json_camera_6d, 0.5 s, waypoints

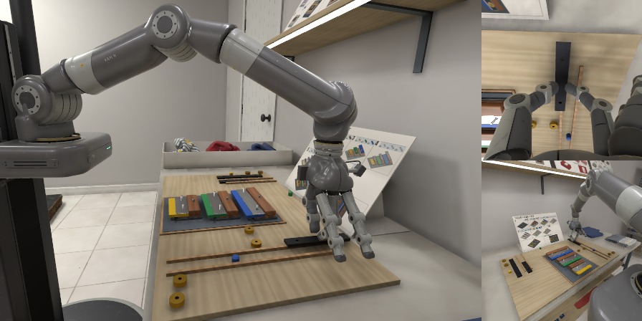R 183 158 604, -4 97 22, 23 23 -95, 11, tips 0 -18 176, 30 125 157, 0 16 178, -30 125 157. Base. Camera 341, 4 -97 -23
{"arm": {"position": [0.183, 0.158, 0.604], "rotation": [0.973, -0.015, 0.232, 0.230, 0.227, -0.946], "gripper": 0.011, "thumb": [0.000, -0.018, 0.176], "index": [0.030, 0.125, 0.157], "middle": [0.000, 0.016, 0.178], "ring": [-0.030, 0.125, 0.157]}, "base": [0.000, 0.000, 0.000]}

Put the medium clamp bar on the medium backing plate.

{"arm": {"position": [0.183, 0.164, 0.605], "rotation": [0.971, -0.019, 0.236, 0.235, 0.228, -0.945], "gripper": 0.007, "thumb": [0.000, -0.015, 0.176], "index": [0.030, 0.125, 0.157], "middle": [0.000, 0.012, 0.178], "ring": [-0.030, 0.126, 0.156]}, "base": [0.000, 0.000, 0.000]}
